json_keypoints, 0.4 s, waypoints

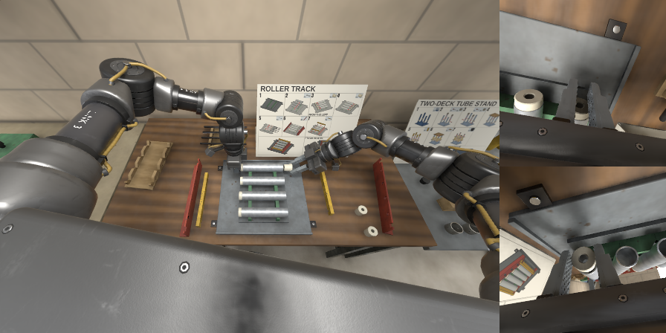R 529 -92 54, -12 69 -71, -98 -17 0, 30. L 489 136 50, 0 0 -100, 98 17 0, 16. Base. Head 10 57. Camera 119 12 660, 53 10 -84, 18 -98 0
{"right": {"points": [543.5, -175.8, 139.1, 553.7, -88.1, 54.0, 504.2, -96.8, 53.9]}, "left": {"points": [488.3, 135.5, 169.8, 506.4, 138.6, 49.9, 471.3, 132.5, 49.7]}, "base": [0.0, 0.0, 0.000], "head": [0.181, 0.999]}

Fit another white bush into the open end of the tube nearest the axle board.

{"right": {"points": [541.7, -163.8, 139.0, 537.1, -78.7, 53.9, 517.4, -82.2, 53.9]}, "left": {"points": [489.1, 130.6, 169.8, 507.2, 133.8, 49.9, 472.1, 127.6, 49.7]}}
